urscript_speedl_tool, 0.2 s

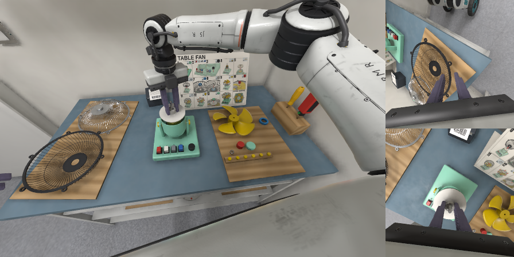R -84 345 394, -1 100 1, 88 0 48, 27. L -630 435 141, 38 84 39, -59 55 -59, 29. Base. Head -15 50. Camera 535, 0 76 65, 100 0 0

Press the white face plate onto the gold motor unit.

speedl(in_tool([0.000, 0.000, 0.000, 0.00, 0.00, 0.00]), a=5) # right
rq_move(224) # right
speedl(in_tool([0.000, 0.000, 0.000, 0.00, 0.00, 0.00]), a=5) # left
rq_move(196) # left
set_base([0.000, 0.000, 0.00])
set_head([0.00, 0.00])
